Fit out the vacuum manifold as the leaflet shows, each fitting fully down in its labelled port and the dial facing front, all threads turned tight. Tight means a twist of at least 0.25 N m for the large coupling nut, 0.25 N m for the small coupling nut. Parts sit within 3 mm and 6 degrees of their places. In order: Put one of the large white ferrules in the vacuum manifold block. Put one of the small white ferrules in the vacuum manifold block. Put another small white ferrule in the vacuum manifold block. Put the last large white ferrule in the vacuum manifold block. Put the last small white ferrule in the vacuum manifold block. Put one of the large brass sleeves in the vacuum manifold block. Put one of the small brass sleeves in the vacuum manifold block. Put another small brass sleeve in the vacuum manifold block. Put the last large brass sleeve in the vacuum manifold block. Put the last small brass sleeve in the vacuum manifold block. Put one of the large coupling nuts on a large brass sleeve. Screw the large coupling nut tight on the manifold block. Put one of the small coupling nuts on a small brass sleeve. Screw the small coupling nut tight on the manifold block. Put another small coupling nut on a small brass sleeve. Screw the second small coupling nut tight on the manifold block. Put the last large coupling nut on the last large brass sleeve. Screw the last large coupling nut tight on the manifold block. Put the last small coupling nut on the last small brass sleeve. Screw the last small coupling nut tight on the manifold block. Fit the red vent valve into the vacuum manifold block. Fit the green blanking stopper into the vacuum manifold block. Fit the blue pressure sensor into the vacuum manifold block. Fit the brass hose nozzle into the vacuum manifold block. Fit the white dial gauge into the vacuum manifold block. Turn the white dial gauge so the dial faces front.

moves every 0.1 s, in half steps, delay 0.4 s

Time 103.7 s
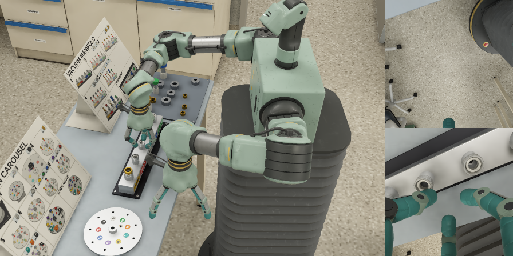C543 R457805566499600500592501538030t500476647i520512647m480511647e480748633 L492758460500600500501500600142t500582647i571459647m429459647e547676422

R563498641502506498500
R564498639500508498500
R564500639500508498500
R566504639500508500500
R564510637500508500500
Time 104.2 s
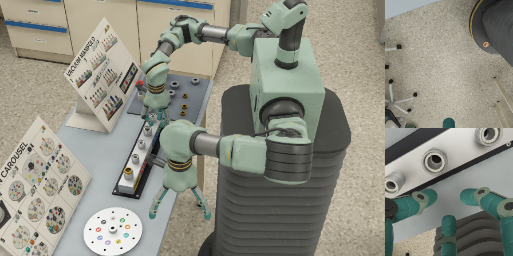C543 R470805593499600499594501534030t500476647i520512647m480512647e495747660 L492758459500600500501500600142t500582647i571459647m429459647e547676422

R562518633
R556530622500506500500
R549542607502506500500
R540556585502506500500
R530566564
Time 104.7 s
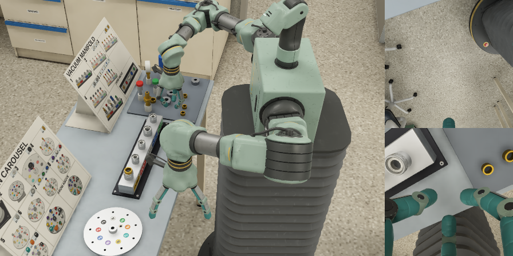C543 R481806618500600500596501529030t500476647i520512647m480512647e519743681 L492758460500600500501500600142t500582647i571459647m429459647e547676422

R519564541500504500500
R511556524
R507538511
hold
hold
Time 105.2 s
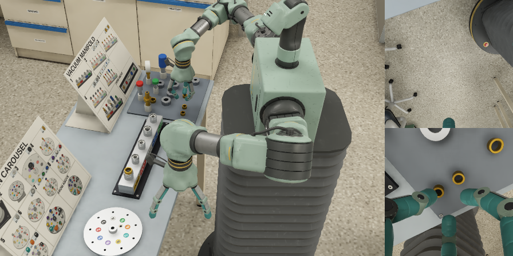C543 R491815641500600500597500525030t500476647i520512647m480512647e539741690 L492758460500600500501500600142t500582647i571459647m429459647e547676422

hold
hold
hold
hold
hold
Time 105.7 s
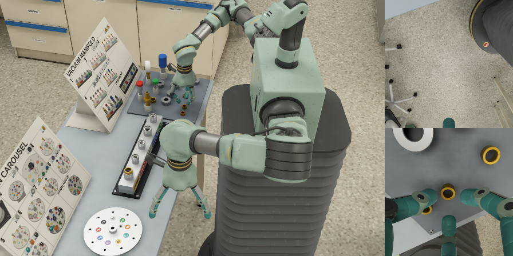C543 R492823644500600500597500524030t500476647i520512647m480512647e541742691 L492758460500600500501500600142t500582647i571459647m429459647e547676422

R500498498
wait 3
R502510498
R502524498
R502534498
R502534500t500505500i496497500m504498500
R502526500t500506500i495497500m505497500
R502520500t500506500i495497500
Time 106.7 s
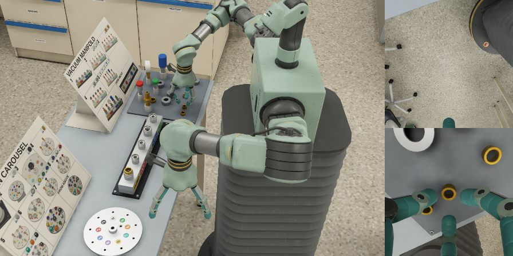C543 R492823644500600500597500524030t500476647i520512647m480512647e541742690 L492758460500600500501500600142t500582647i571459647m429459647e547676422

Rt500503499i497498499m503498499
Rt500506498i493496497m507496497
Rt500501500i498499500m501499500
Rt500502499i497498499m503498499
Rt500505498i493496497m506496497
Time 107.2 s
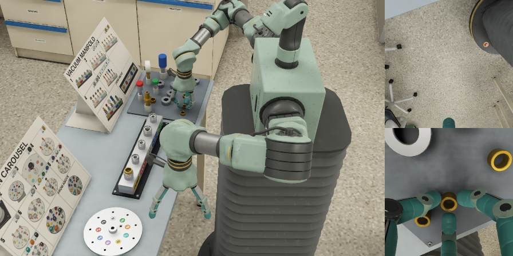C543 R492829644500600500597500524020t500482647i516509647m484509647e540745690 L492758460500600500501500600142t500582647i571459647m429459647e547676422

Rt500505498i493496497m506497497
Rt500504498i494497497
Ri495497498m505498498
R502496498t500503499i496497498m504498498
R502480498
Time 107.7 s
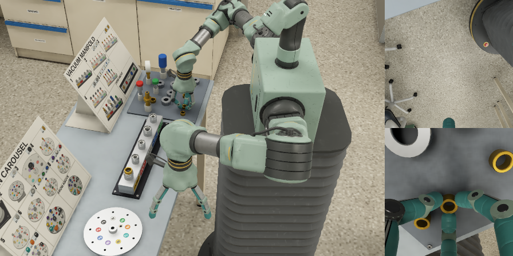C543 R492830644500600500597500524016t500484646i514508647m486508646e540745690 L492758460500600500501500600142t500582647i571459647m429459647e547676422

R500460496500496500500t500504498i495497497m505498497
R497436492500492500500
R494418483500488500500
R488412470500484500500m505497498
R481414455500484500500i494496497m506497498
R473422438500482500500
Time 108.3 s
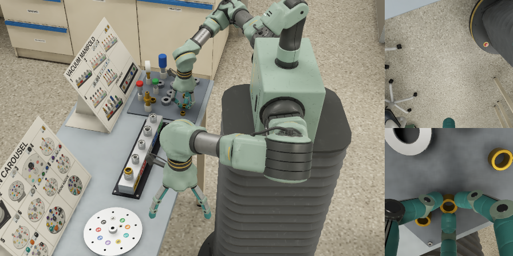C543 R492828644500600500597500524016t500484646i514508647m486508646e540745690 L492758460500600500501500600142t500582647i571459647m429459647e547676422

R465432421500482500500t500504498
R457446406502480498500
R449458391502478498500
R444470380500478500500
R441480372500478500500
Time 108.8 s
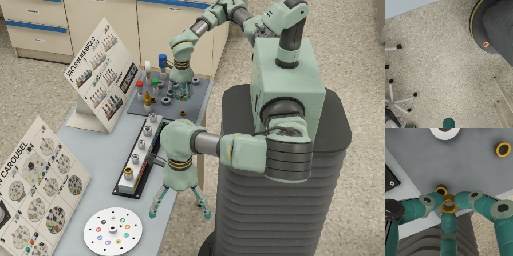C543 R489812637499600500594501534016t500484646i514508646m486508646e536741689 L492758460500600500501500600142t500582647i571459647m429459647e547676422

R442488368500476500500
R440494368500476500500
R440496368500476500500
R438496367500476502500
R438496365500476502500
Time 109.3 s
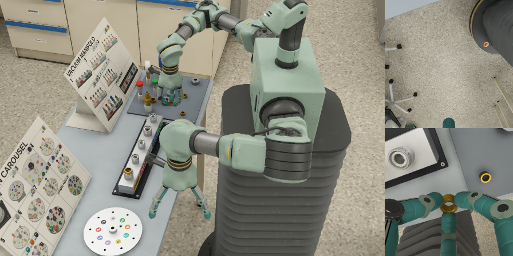C543 R479805616500600500588500547016t500484646i514508646m486508646e513744678 L492758460500600500501500600142t500582647i571459647m429459647e547676422

R440498366500476502500
R440498368498476502500
R439500370498476502500
R443502376498478502500
R449504387500480502500
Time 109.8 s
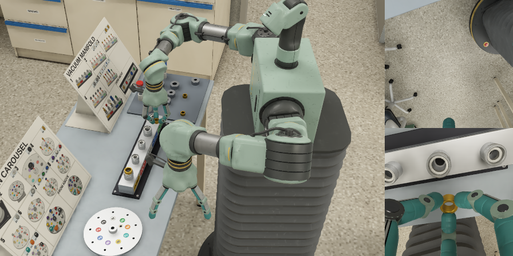C543 R467804593500600500580499559016t500484646i514508646m486508646e491746655 L492758460500600500501500600142t500582647i571459647m429459647e547676422

R460508413500484502500
R473510438500488502500
R486508466
R494504485
hold
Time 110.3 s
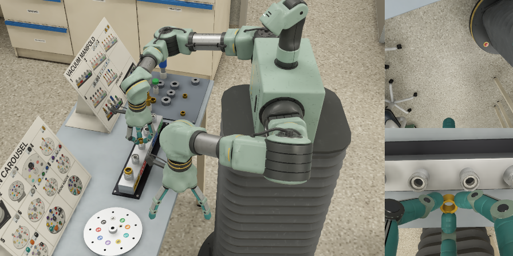C543 R453805565500600500569500572016t500484646i514508646m486508646e479745631 L492758459500600500501500600142t500582647i571459647m429459647e547676422

hold
hold
hold
hold
hold
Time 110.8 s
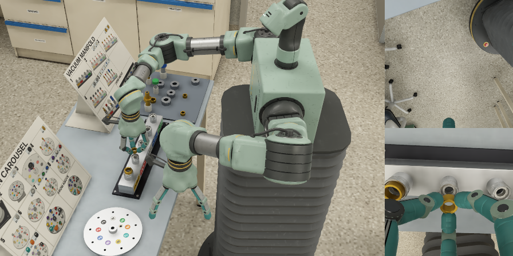C543 R449807557500600500565500576016t500484646i514508646m486508646e476745622 L492758459500600500501500600142t500582647i571459647m429459647e547676422

R503496504
hold
hold
hold
hold
R502508502
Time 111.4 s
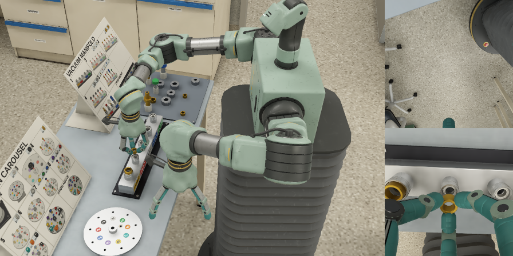C543 R449807556500600500565500576016t500484646i514508646m486508646e476745622 L492758459500600500501500600142t500582647i571459647m429459647e547676422

R504518502
R504526502500498498500
R502524502500500500500
R502520502500508500500
R502516502500520500500
R504512500500532500500
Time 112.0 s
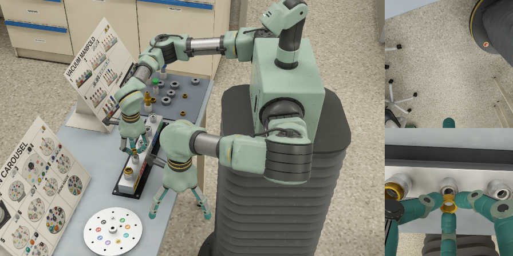C543 R449808557500600500565500576016t500484646i514508646m486508646e476746622 L492758459500600500501500600142t500582647i571459647m429459647e547676422

R504508500500546500500
R504504502500570500500
R502500502500590500500
R502500502500576500500
hold
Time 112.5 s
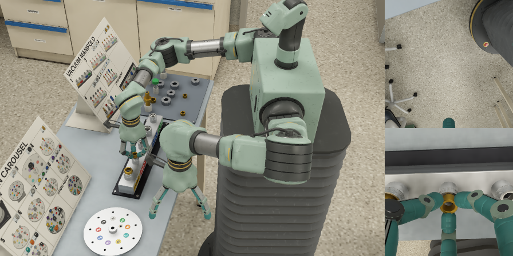C543 R449813557500600500573500568016t500484646i514508646m486508646e477749622 L492758459500600500501500600142t500582647i571459647m429459647e547676422

hold
hold
hold
Rt500504499i494495497m507497497
Rt500503499i496496498m505498498
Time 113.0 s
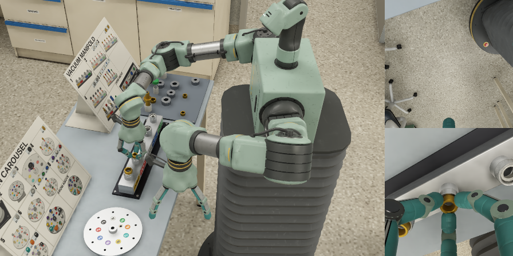C543 R449813557500600500595500530016t500484646i514508646m486508646e478753621 L492758459500600500501500600142t500582647i571459647m429459647e547676422

Rt500501499i499499499m502499499
Rt500499500i500501500m499500500
Rt500498500i502502500m498501500
Rt500497500i503502500m497502500
Rt500497500m497502500
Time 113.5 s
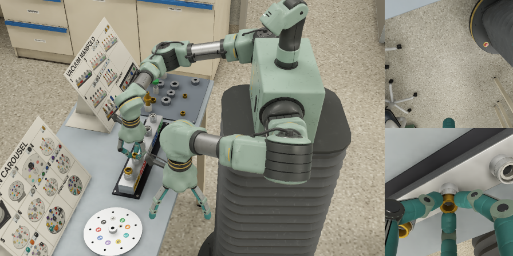C543 R449813557500600500596499529016t500484646i514507646m486508646e478753621 L492758459500600500501500600142t500582647i571459647m429459647e547676422

Ri503502500
Rt500498500m498501500
hold
hold
R504494502
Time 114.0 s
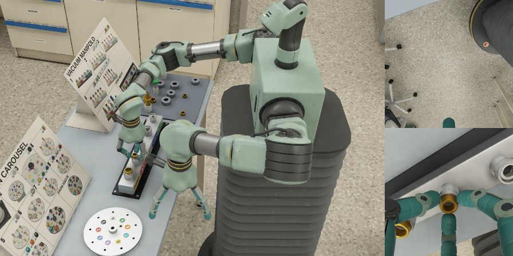C543 R449813557500600500596499529023t500480646i517510646m483510646e478753621 L492758459500600500501500600142t500582647i571459647m429459647e547676422

R504478502
R503462504t500498500i501501500m498501500
R510456517e500482518
R522460537
R536470569
R551480597
R562486616500498500500
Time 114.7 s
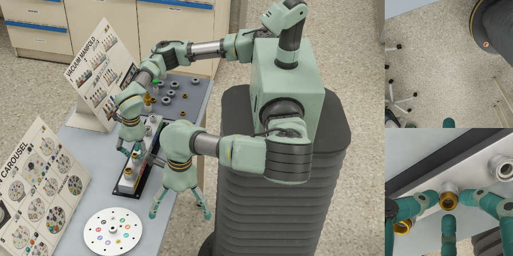C543 R449811557500600500596500529027t500478646i519511646m481511646e478752621 L492758459500600500501500600142t500582647i571459647m429459647e547676422

R569492627
R572494632
R574496634500498500500
R574498634
R574498636500496498500
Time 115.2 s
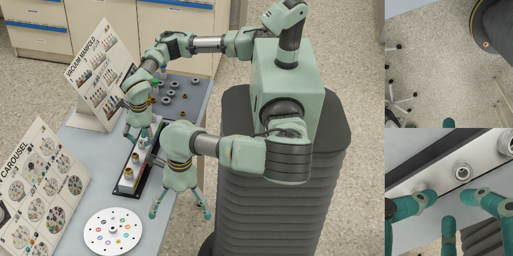C543 R456806570500600500596500529030t500477646i520511646m480512646e481750636 L492758459500600500501500600142t500582647i571459647m429459647e547676422

R574500636
R574502634
R573510630500498500500
R569520625500498500500
R563532614
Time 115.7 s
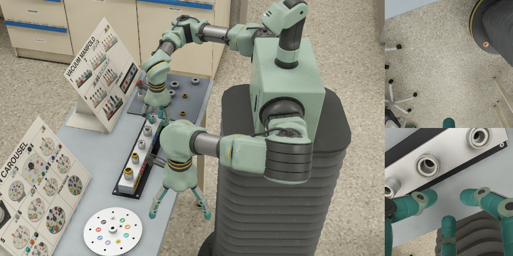C543 R470805596499600500595501531030t500477646i520512646m480512646e496748661 L492758459500600500501500600142t500582647i571459647m429459647e547676422

R556542602
R546556582500498500500
R535564563
R523564539502498500500
R513556522
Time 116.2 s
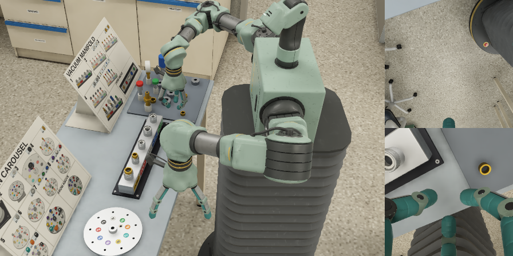C543 R484808621500600500595500532030t500477646i520512646m480512646e520745682 L492758460500600500501500600142t500582647i571459647m429459647e547676422

R507538509
R503518504500500500500
R504506500
hold
hold
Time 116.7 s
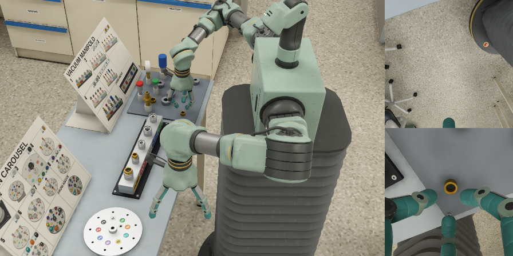C543 R491820633500600500594500533030t500477646i520512646m480512646e533746687 L492758460500600500501500600142t500582647i571459647m429459647e547676422

hold
hold
hold
R500498498
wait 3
R502512500
R502524500
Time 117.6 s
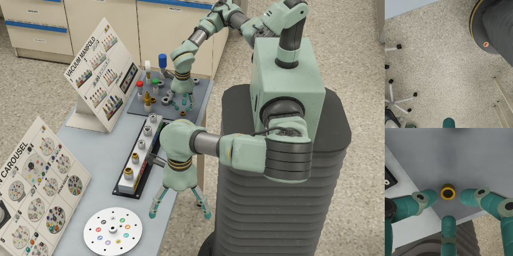C543 R491823633500600500594500533030t500477646i520512646m480512646e533747687 L492758460500600500501500600142t500582647i571459647m429459647e547676422

R502534500
R502534500t500503500i497498500m503498500
R502528498t500504500i496498500m504498500
R502520498i496498500
Rt500504500i496498500m504498500
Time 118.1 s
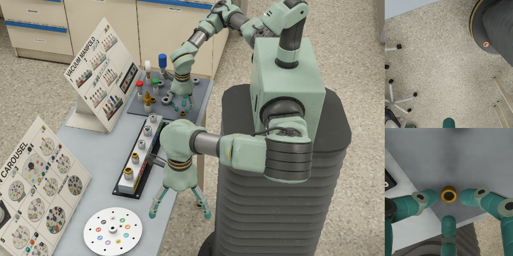C543 R491825633500600500594500533030t500477646i520512646m480512646e533748687 L492758460500600500501500600142t500582647i571459647m429459647e547676422

R502504500t500504500i497498500
Rt500502499i496498498m504498498
Rt500502500i499499500m502499500
Ri497498499m503498499
Rt500505498i494496497m506497497
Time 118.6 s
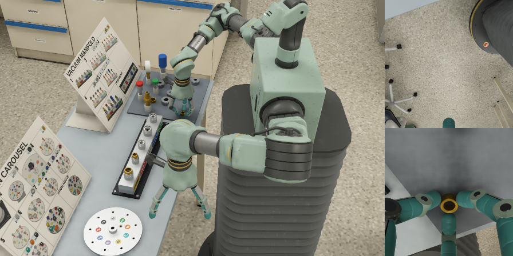C543 R491830633500600500594500533021t500481646i516509647m483510646e532750686 L492758460500600500501500600142t500582647i571459647m429459647e547676422

hold
Rt500505498i493496497m506496497
R502496500
R502480500500498500500
R500462498500496500500i494496497m506497498
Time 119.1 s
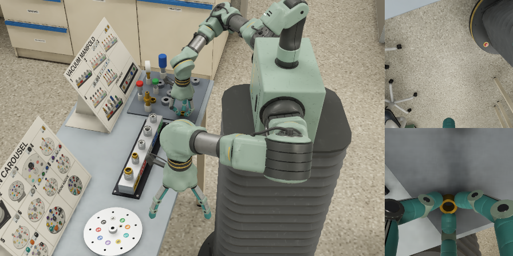C543 R491830633500600500594500533016t500484646i514508646m486508646e532750686 L492758460500600500501500600142t500582647i571459647m429459647e547676422

R497438492500492500500
R494420485500488500500
R485414472500486500500
R479414461500486500500
R468424446500486500500
